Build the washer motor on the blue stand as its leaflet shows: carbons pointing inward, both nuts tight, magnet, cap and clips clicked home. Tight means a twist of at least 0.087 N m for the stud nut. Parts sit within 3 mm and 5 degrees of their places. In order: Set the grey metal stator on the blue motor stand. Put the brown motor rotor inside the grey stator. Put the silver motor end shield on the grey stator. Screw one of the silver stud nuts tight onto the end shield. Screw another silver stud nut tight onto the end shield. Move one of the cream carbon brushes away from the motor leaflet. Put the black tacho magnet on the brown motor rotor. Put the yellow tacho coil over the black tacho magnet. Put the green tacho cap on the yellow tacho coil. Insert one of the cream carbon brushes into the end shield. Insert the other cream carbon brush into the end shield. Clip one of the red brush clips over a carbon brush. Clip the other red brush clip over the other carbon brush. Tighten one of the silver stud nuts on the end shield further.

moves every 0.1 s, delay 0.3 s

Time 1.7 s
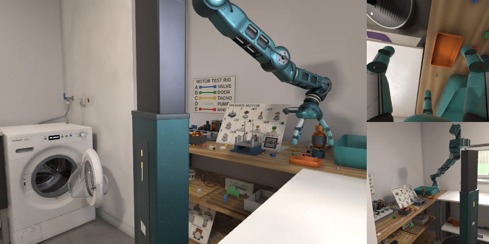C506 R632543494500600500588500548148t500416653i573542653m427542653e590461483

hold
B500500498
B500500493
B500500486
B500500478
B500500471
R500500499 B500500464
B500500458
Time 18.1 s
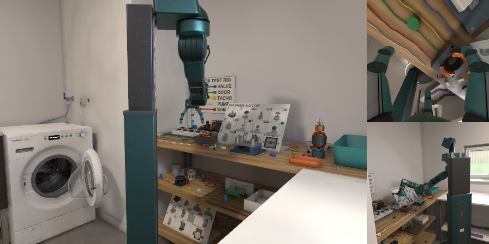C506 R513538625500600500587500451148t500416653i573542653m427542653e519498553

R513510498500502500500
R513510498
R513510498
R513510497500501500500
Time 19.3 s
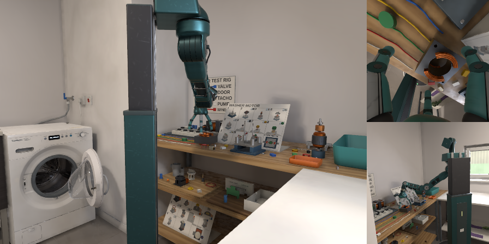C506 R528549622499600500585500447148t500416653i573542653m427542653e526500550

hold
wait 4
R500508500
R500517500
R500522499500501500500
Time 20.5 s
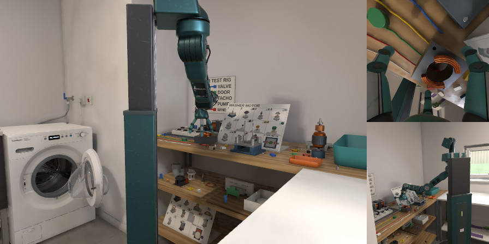C506 R528556622500600500584500446148t500416653i573542653m427542653e526501549

R500505500
hold
hold
R500500500
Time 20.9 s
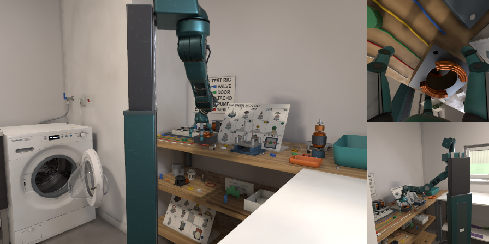C506 R528561622500600500584500446148t500416653i573542653m427542653e526502549

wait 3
Rt500505500i495497500m505497500
Rt500511500i491495500m509495500
R500500499t500512500i490494500m510494500
Rt500509500i491495500m509495500
Rt500506500i491495500m509495500
Rt500505500i501501500m499501500
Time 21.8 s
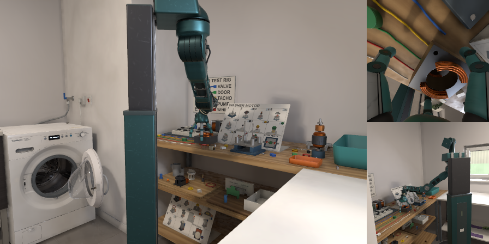C506 R528561622500600500584500446141t500421653i568539653m432539653e526502549

Rt500505500
Rt500506499
Rt500507500
Rt500506500
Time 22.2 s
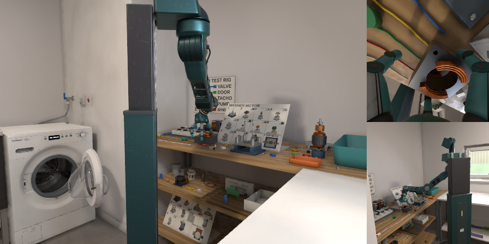C506 R528562622500600500584500446125t500432653i563536652m437536652e526502549

Rt500500501i490495502m509495502
Rt500493500i498499500m502499500
Rt500499500i501500500m499500500
Rt500501500i497498501m503498501
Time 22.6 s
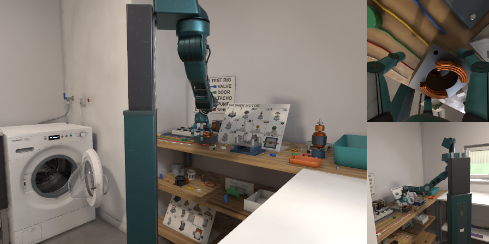C506 R528562622500600500584500446123t500439653i564537653m436537653e526502549

Rt500511500i481489502m519489502
R500500500t500521499i466480500m534480500
Rt500525498i459476497m541476497
Rt500518498m540477497
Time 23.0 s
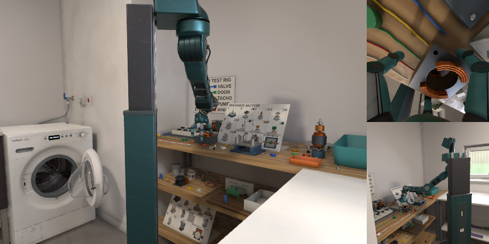C506 R528562622500600500584500446123t500437653i564537653m436537653e526502549

Rt500508499
Rt500501500
Rt500477501i489493499m511493499
Rt500478501i487492498m513492498
